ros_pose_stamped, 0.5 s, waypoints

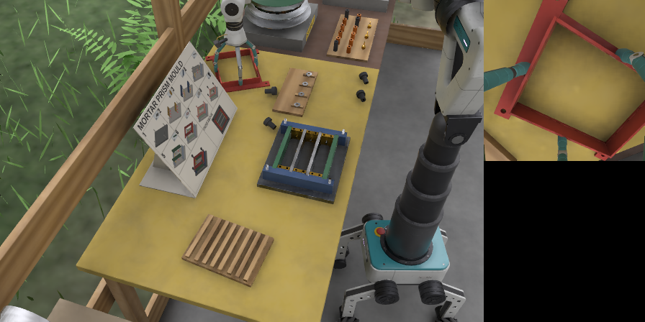R 645 -456 24, -1 0 -100, 20 -98 0, 143, tips 0 -59 200, 77 40 201, -78 41 200. Base. Camera 536 1020 1166, 5 -67 -74, -100 -3 -4
pose: {position: {x: 0.6449, y: -0.4563, z: 0.0240}, orientation: {x: -0.995, y: -0.099, z: 0.004, w: 0.000}}
gripper: {position: 0.1426}
thumb: {thumb_x: 0.0000, thumb_y: -0.0587, thumb_z: 0.2000}
index: {index_x: 0.0773, index_y: 0.0398, index_z: 0.2006}
middle: {middle_x: -0.0775, middle_y: 0.0405, middle_z: 0.2004}
base: {forward: 0.0000, left: 0.0000, turn_left: 0.000}

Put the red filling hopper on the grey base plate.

pose: {position: {x: 0.6099, y: -0.4320, z: 0.1172}, orientation: {x: -0.997, y: -0.082, z: 0.000, w: -0.002}}
gripper: {position: 0.1278}
thumb: {thumb_x: 0.0000, thumb_y: -0.0419, thumb_z: 0.1991}
index: {index_x: 0.0282, index_y: 0.0272, index_z: 0.2045}
middle: {middle_x: -0.0284, middle_y: 0.0274, middle_z: 0.2043}
base: {forward: 0.0001, left: 0.0000, turn_left: 0.000}
